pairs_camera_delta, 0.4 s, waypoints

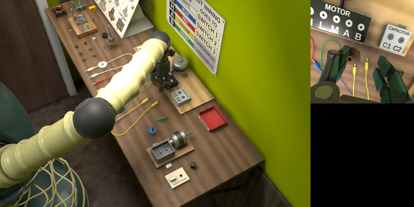R 22 -94 1500, 3 60 80, 48 69 -54, 62. Camera 1246, -2 -60 -80

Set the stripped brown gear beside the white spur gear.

position x=-126 y=-69 z=+55 rotation rx=+0.0 ry=+0.0 rz=+0.1
